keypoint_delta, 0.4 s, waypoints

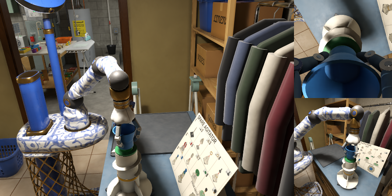R -107 524 808, 2 100 -1, 63 -2 -78, 54, tips 0 -36 145, 29 18 146, -30 19 146. Base. Camera 803, -2 39 92, 100 4 0

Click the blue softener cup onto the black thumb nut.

R501514499507499491489501513t500542476i451471458m549468457 B500500500
